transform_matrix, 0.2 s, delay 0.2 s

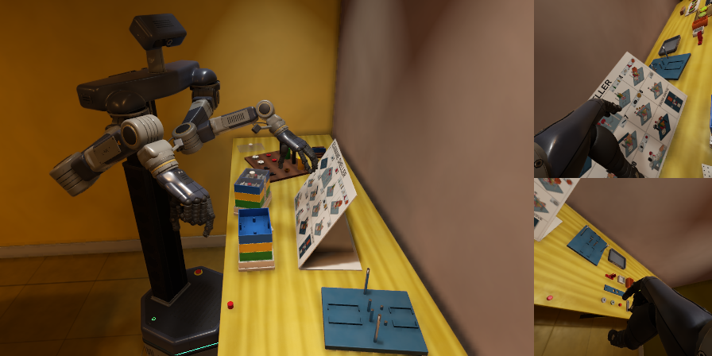R 547 -505 336, 3 -24 -97, 99 14 -1, 39, tips 15 9 124, 15 84 125, 6 43 74, -10 40 66, -22 39 60. L 567 56 242, 14 -3 -99, -98 15 -15, 96, tips 15 19 120, 21 -110 123, 4 -112 122, -13 -113 119, -28 -110 98. Base. Camera 998 -1000 795, -41 79 -46, 89 45 -2
right matrix: -0.136 0.990 0.027 0.547 0.961 0.139 -0.238 -0.505 -0.239 -0.007 -0.971 0.336; gripper: 0.039; thumb: 0.015 0.009 0.124; index: 0.015 0.084 0.125; middle: 0.006 0.043 0.074; ring: -0.010 0.040 0.066; little: -0.022 0.039 0.060
left matrix: -0.156 -0.977 0.143 0.567 -0.988 0.153 -0.027 0.056 0.005 -0.145 -0.989 0.242; gripper: 0.096; thumb: 0.015 0.019 0.120; index: 0.021 -0.110 0.123; middle: 0.004 -0.112 0.122; ring: -0.013 -0.113 0.119; little: -0.028 -0.110 0.098
base: 0.000 0.000 0.000

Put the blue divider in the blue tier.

right matrix: -0.136 0.990 0.027 0.547 0.961 0.139 -0.238 -0.505 -0.240 -0.007 -0.971 0.336; index: 0.015 0.083 0.125; little: -0.021 0.039 0.060
left gripper: 0.072; thumb: 0.015 0.013 0.123; index: 0.016 -0.106 0.123; middle: 0.006 -0.044 0.080; ring: -0.010 -0.040 0.074; little: -0.022 -0.041 0.078
